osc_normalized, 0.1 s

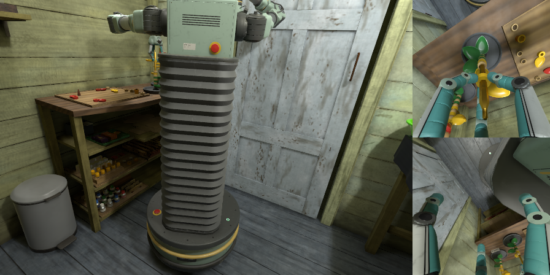R 239 -138 1171, 0 0 -100, 0 100 0, 142, tips 0 -82 147, 71 41 147, -71 41 147. L 521 362 1025, 1 2 -100, -91 42 0, 21, tips 0 22 146, 13 -8 146, -16 -9 146. Base. Camera -997 -95 1117, 92 5 -39, 8 -100 6

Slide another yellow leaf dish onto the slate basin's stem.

[0.000, 0.000, 0.000, 0.000, 0.000, 0.000, -1.00, 0.000, 0.000, 0.000, 0.000, 0.000, 0.000, 0.000, 0.000, 0.000, 0.000, 0.000, -0.015, 0.000, 0.000, 0.000, 0.92, 0.000, 0.000, 0.000, 0.000, 0.000, 0.000, 0.000, 0.000, 0.000, 0.000, 0.000, 0.000]
